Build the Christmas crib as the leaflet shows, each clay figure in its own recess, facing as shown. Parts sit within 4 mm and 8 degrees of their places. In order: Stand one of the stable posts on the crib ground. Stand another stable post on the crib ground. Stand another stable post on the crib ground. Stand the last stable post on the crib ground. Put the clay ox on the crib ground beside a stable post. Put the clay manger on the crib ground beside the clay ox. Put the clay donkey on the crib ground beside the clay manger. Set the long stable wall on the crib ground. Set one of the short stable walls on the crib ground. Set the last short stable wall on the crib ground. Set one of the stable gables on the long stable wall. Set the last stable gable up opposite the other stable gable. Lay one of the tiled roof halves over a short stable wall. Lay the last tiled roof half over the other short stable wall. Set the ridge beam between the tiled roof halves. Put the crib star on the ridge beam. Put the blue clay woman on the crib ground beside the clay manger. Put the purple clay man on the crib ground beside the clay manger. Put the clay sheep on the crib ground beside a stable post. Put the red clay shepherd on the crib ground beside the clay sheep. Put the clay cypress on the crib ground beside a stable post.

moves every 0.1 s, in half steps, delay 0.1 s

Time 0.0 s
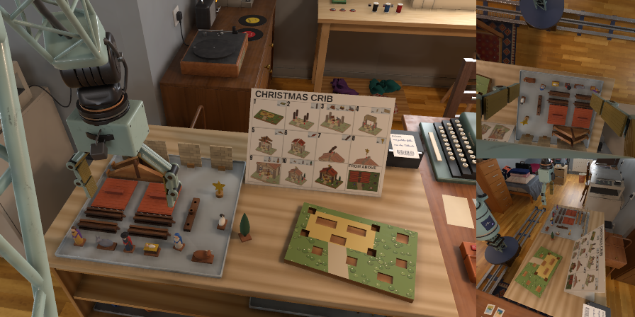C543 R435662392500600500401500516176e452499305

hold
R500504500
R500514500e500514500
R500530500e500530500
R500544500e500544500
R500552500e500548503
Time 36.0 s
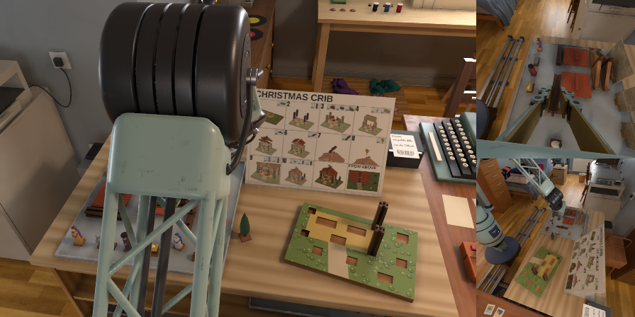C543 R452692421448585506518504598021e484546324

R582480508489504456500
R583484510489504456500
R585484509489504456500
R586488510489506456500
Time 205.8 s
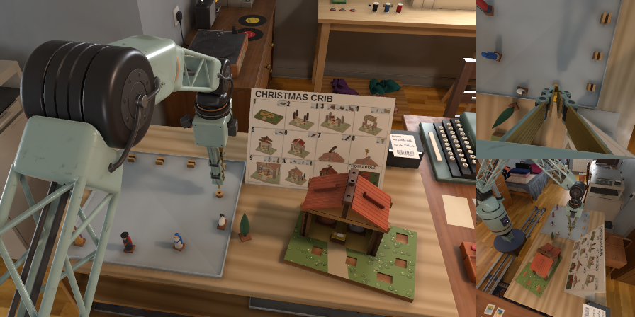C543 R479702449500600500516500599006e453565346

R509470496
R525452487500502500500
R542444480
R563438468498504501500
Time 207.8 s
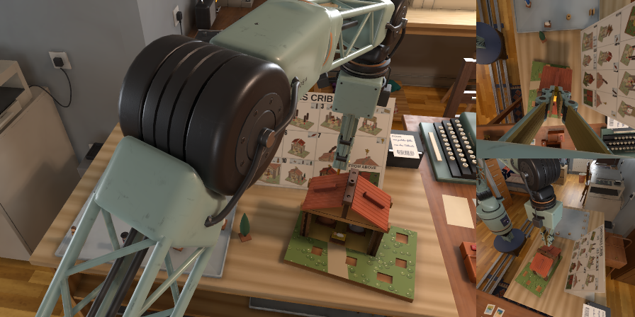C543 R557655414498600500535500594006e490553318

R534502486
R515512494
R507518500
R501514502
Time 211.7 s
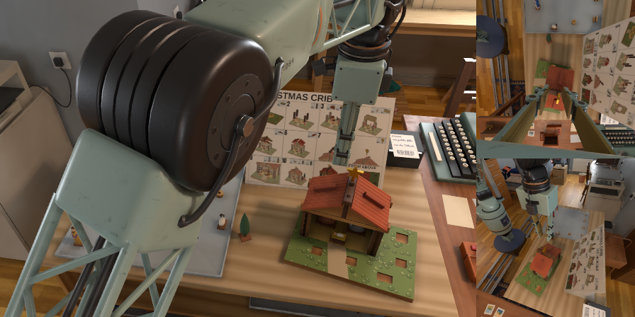C543 R550643410502600502525498597039e483543311

R392510483503460498500
R394518482503460498500
R394526482503460498500
R396530481505460497500
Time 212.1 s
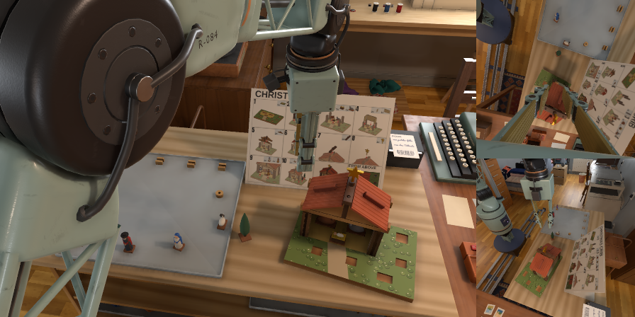C543 R526646406505600507494493600039e465528299

R397532482505462497500
R400536483505462497500
R400538483502460496500
R401542484502460496500
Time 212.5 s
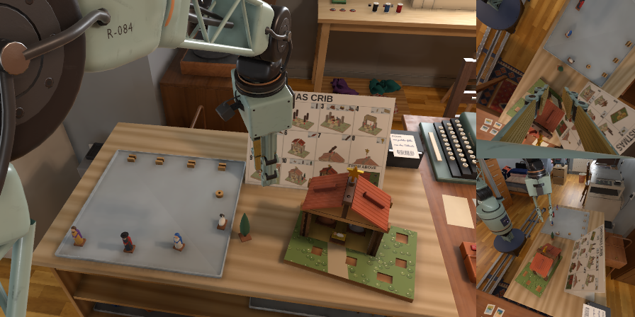C543 R507652402507599512469491595039e455522294

R402544483504462495500
R405548484503462493500
R404552485503462493500
R406554488503462493500
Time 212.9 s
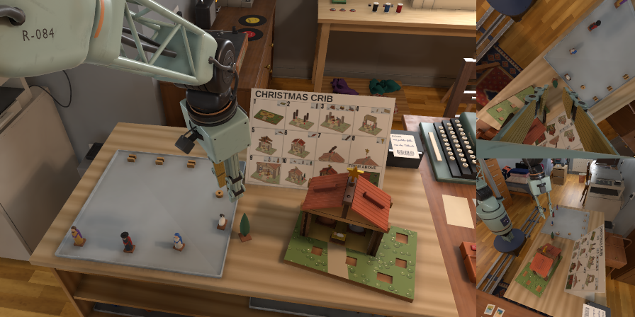C543 R487661399509598516443492582039e446518289

R408558487503460493500
R411562489503460493500
R414566490501462492500
R421570492501464492500
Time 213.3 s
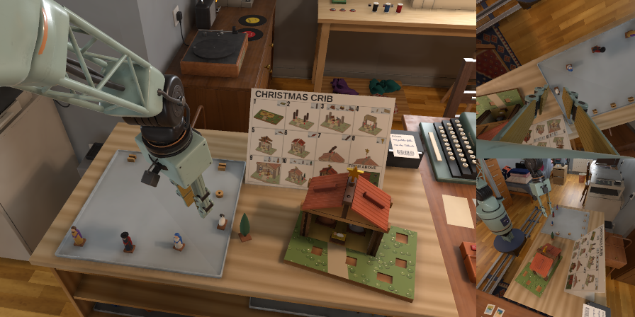C543 R466675396511597522420496560039e436517290

R426576496500468493500
R444576500501476494500
R462570505502486499500
R482558505501492502500
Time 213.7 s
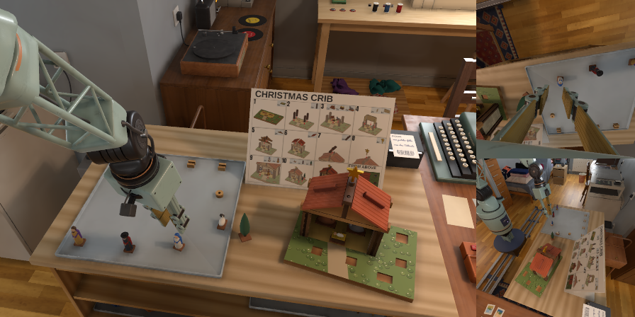C543 R452690396513596525410501543039e431521299

R496546508
R502528506
R502514503
hold
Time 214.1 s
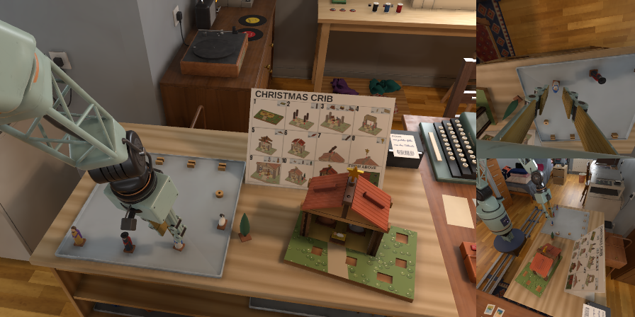C543 R451698397512596525409501541039e432524304

hold
R501502502
R502516506
R504536512500498500500
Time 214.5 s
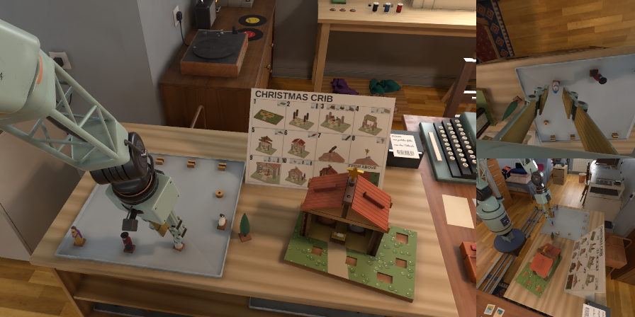C543 R451699397511596525409500541039e432524304

R507556517
R508564519
R506554515
R503536510
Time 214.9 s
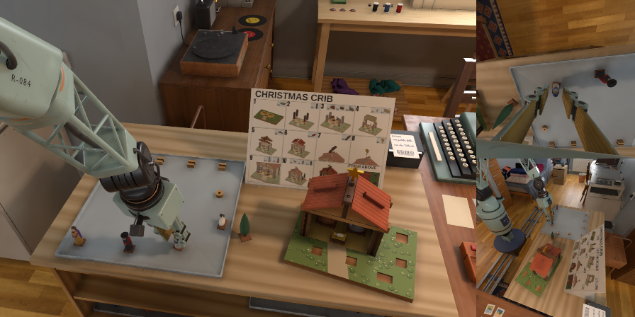C543 R452709400511596525408500540039e434530313

R502518503
R501510502
hold
R500500500
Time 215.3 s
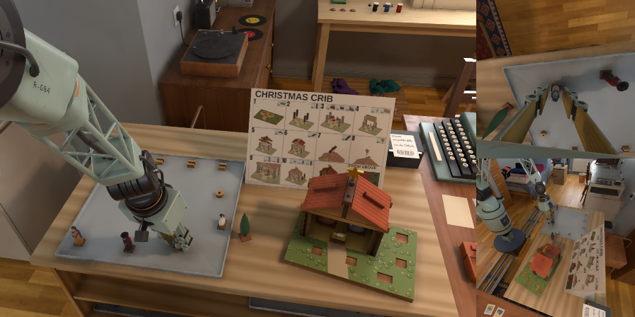C543 R453714401511596525408500540039e435533317

hold
R500500500500500500461
R500500500
hold
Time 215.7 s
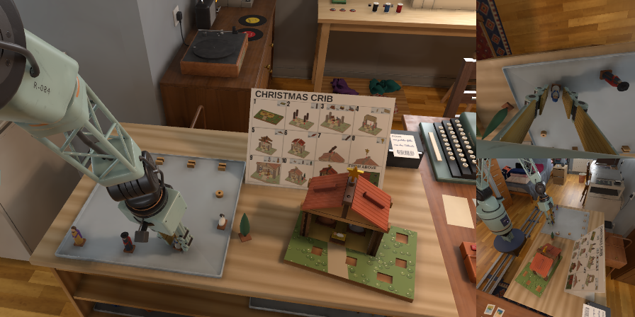C543 R452714401511596525408500540038e435533317

hold
hold
hold
R500498500
R500492500
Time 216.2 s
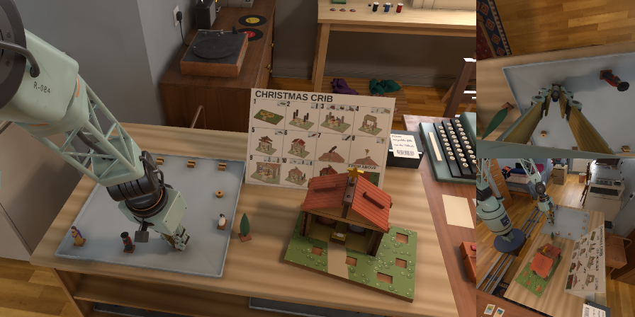C543 R453714401511596525408500540019e435533317

R500484500
R500472500
R500466500
R500468500
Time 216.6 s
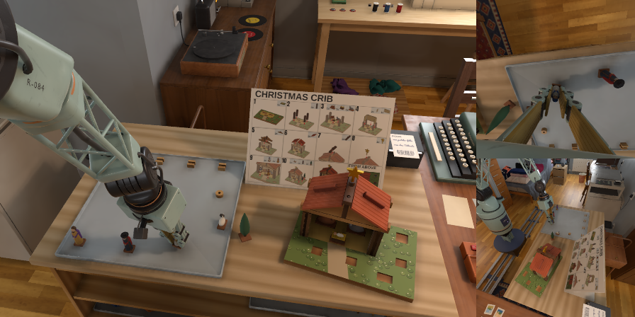C543 R453710401511596526408500540019e434532315

R500478500
R500490500
hold
R500500500
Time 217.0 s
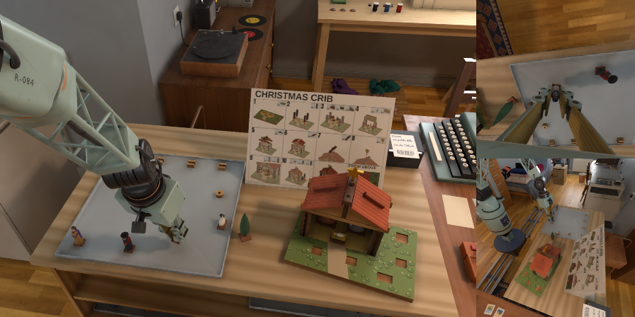C543 R453706401511596525408500540019e434529312

hold
R500498500
R502490499
R508482497
R521476492
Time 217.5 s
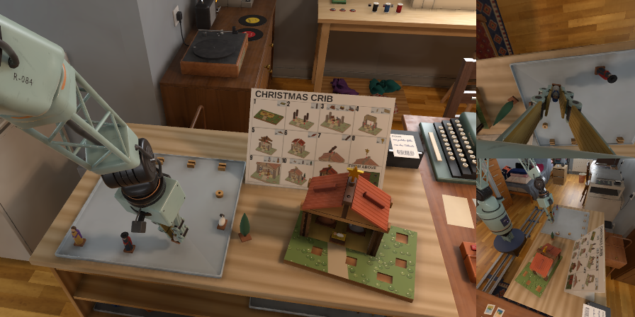C543 R453705401511596525408500540019e434529311

R540478487
R561480479500498497500
R580480475
R596484473501498494500
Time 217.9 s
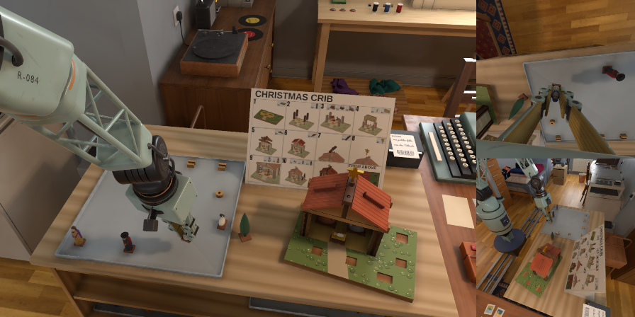C543 R462701398511596526408500539019e437526306

R605488475501498494500
R607492481501500492500
R609494484501500492500
R610498489501498492500
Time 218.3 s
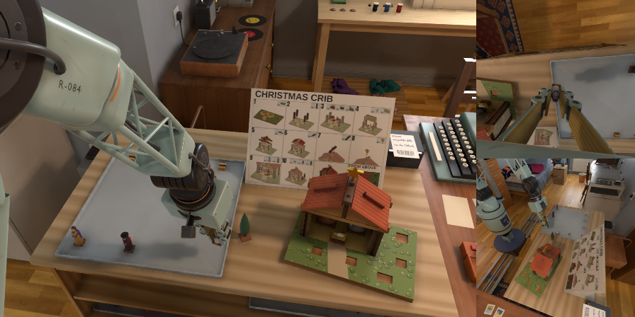C543 R486698393514595528407502537019e450525301

R611502490501498492500
R610504493503500490500
R611504495503500490500
R612506499503500490500
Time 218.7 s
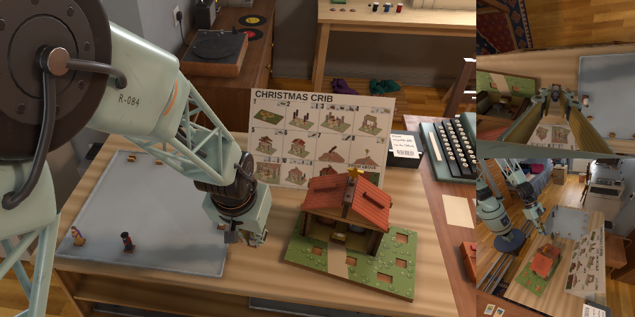C543 R508699392517594530407505536019e461527300

R612510502501498492500
R609514506501500492500
R608516507503500493500
R596518508
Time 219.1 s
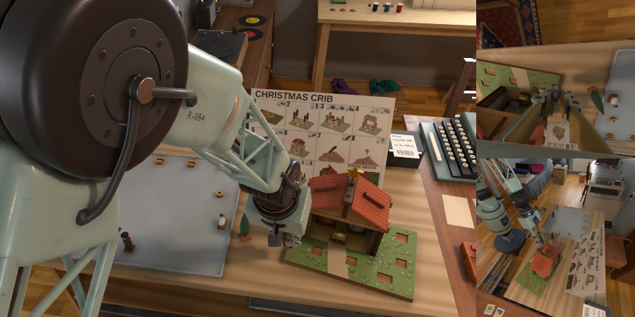C543 R530701393519593530407508535019e473533302

R585520509
R561520506
R541522506
R520522503
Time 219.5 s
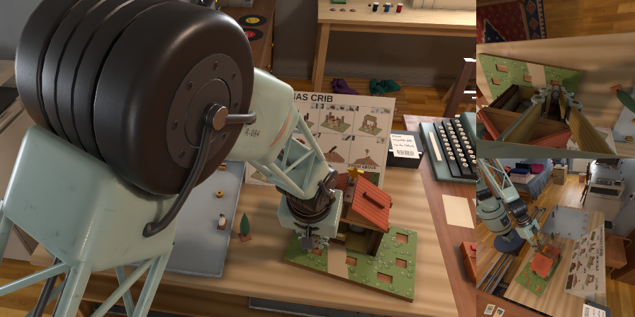C543 R543705394520593531407508535019e481537304

R507524503
R500514500500500497500
hold
hold
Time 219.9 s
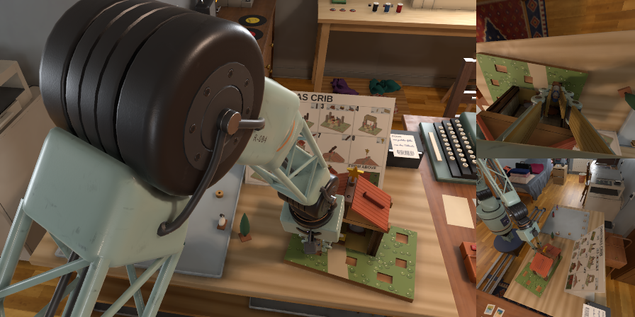C543 R545708394521593531407510535019e483540306

hold
hold
R500506500
R498510501
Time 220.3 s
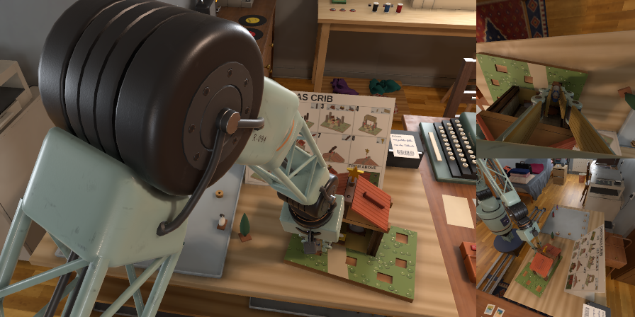C543 R545708394521593531407510535019e483539306

R500512503
R500510500
R500508500
R497506500
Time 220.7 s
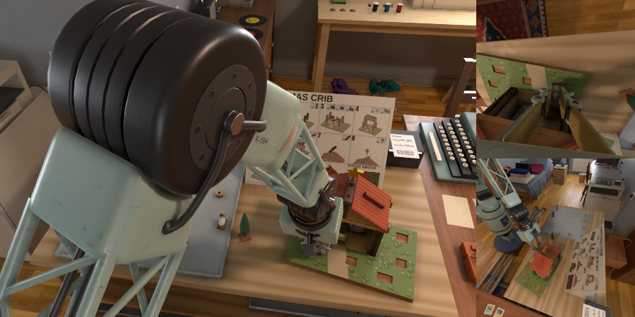C543 R545711394521593531407510535019e483541307

R496502498
R496502498
R499502498498500504500
R502502499494500512500
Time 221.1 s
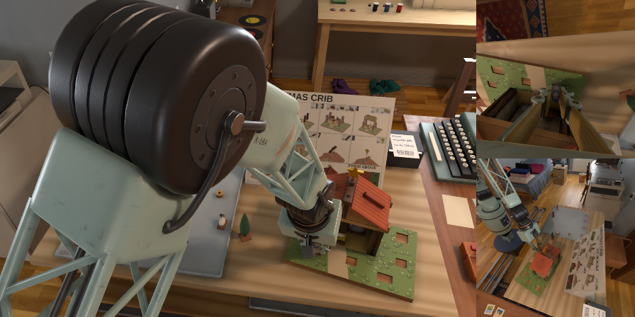C543 R544711394522592532407510535019e483541308

R504504499491500519500
R506508501493500517500
R502508503498500511500
hold
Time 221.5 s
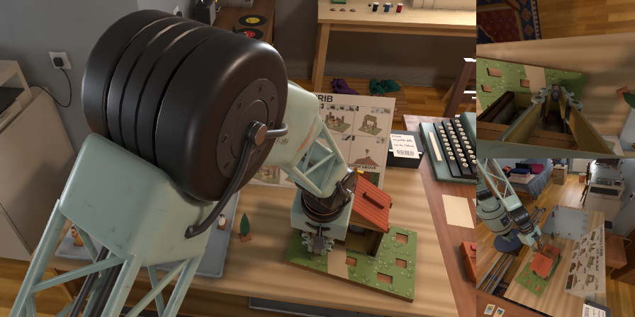C543 R545712395509596525406500535019e488545309

hold
R499502498500500500514
hold
hold
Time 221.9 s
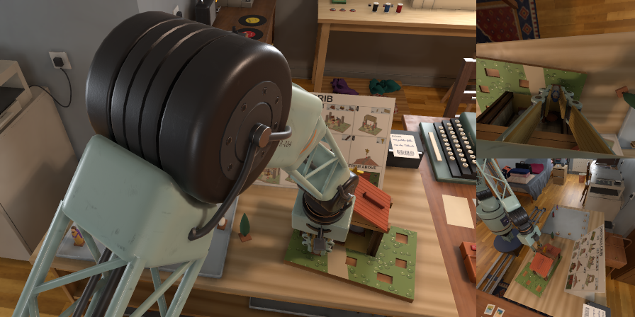C543 R545712395510596526406500535020e488544309

hold
hold
R500486497
R497468492
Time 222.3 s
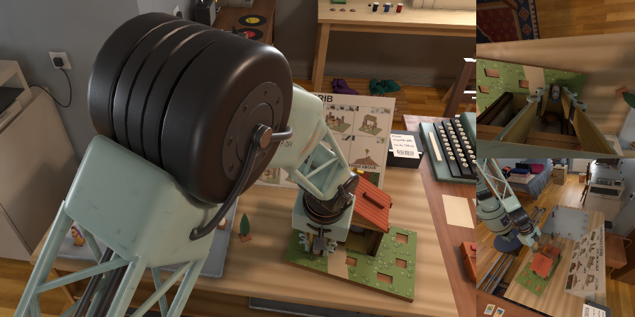C543 R545713395510596526406500535033e488545309

R495448486
R494440485
R490444485
R480456489
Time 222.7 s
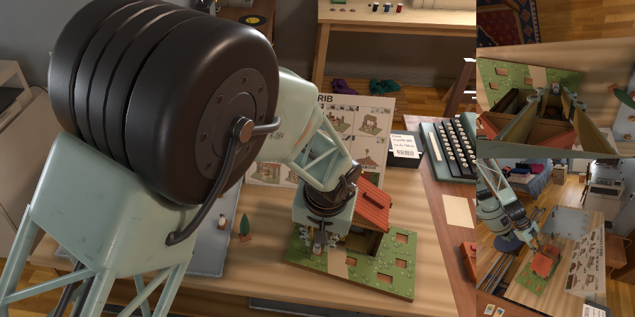C543 R544701391510596526406500535033e484537302

R462468495
R442470497500498500506
R417470497
R400474500498496501500
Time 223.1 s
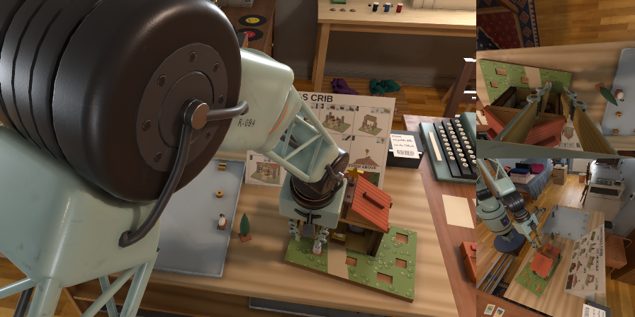C543 R535695391510596527406500534036e478533299

R389480503498496501500
R386484505498496501500
R384486506498494501500
R384488506498494504500
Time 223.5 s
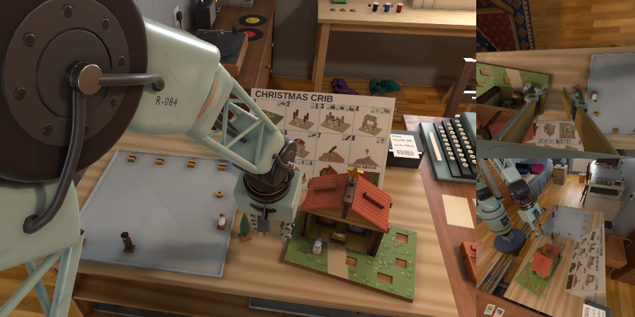C543 R512691391511596527405501532039e465526296

R384490506498494504500
R385494508500494503500
R385496510500494503500
R385496508
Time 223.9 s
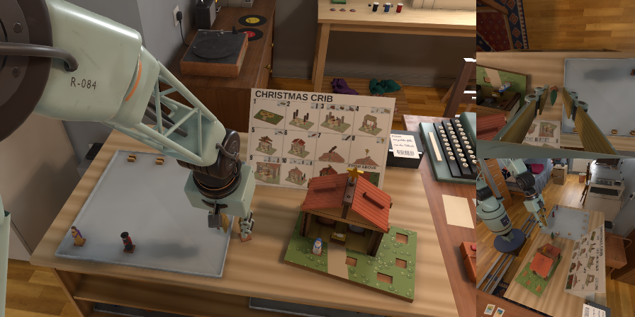C543 R489689392510596527404502529039e452522295

R384496509499494506500
R384496509
R385500510500494503500
R384500509500494503500
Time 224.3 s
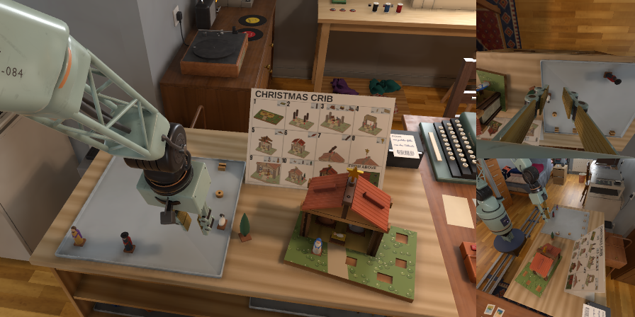C543 R465688394509596527404501526039e440519294

R384500509501494504500
R384500509501494504500
R384500509501494504500
R384502509500494503500
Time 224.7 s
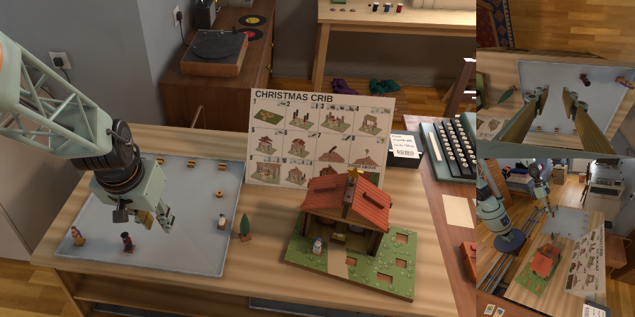C543 R438688396508596527403502522039e426518294

R384502509500494503500
R384504509501494504500
R385504508501494504500
R385504508499494506500
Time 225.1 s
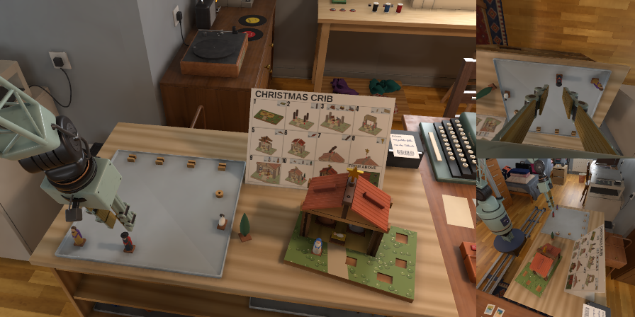C543 R418688397507596528402502520039e418519295

R384506509
R385508508500496503500
R396514505
R413514505
